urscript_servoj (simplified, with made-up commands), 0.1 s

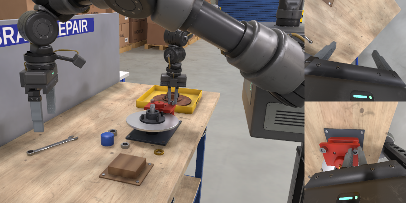R joints 114 57 -125 126 -71 2 57, 410 -382 114, 0 0 -100, -99 -14 0, 16. L joints 123 23 -131 72 -74 37 149, 620 312 271, 0 0 -100, -27 96 0, 110. Torso joints 733. Base. Camera 233 946 544, 19 -93 -31, -98 -21 3
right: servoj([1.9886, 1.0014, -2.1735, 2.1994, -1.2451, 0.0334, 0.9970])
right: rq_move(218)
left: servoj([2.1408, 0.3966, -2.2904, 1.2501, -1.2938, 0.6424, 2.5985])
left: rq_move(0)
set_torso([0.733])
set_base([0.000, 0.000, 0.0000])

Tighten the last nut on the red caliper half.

right: servoj([1.9919, 0.9984, -2.1726, 2.2012, -1.2477, 0.0377, 1.4986])
right: rq_move(255)
left: servoj([2.1424, 0.3970, -2.2910, 1.2496, -1.2947, 0.6437, 2.5970])
set_base([0.000, 0.000, 0.0002])
